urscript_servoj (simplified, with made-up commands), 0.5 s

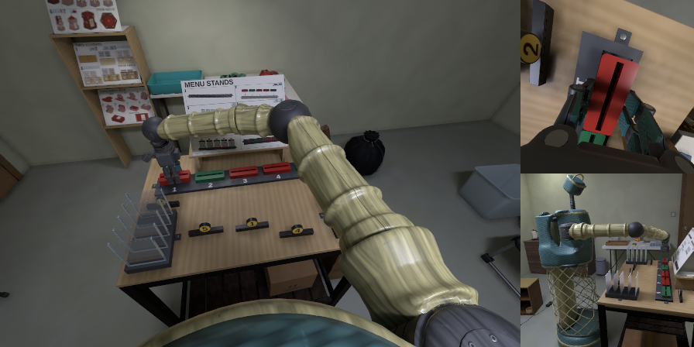R joints 91 9 74 68 95 76 -22, 872 103 24, 2 -2 -100, 99 -16 2, 49. Torso joints 686. Base. Head -19 44. Camera 129 -27 672, 68 -23 -69, -32 -95 0
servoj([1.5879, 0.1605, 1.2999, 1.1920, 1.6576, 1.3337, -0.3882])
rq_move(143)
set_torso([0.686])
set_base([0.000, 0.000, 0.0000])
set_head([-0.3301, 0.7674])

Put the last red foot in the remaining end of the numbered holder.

servoj([1.5994, 0.1445, 1.2608, 1.2298, 1.5889, 1.3037, -0.3174])
rq_move(173)
set_base([0.000, 0.000, -0.0002])
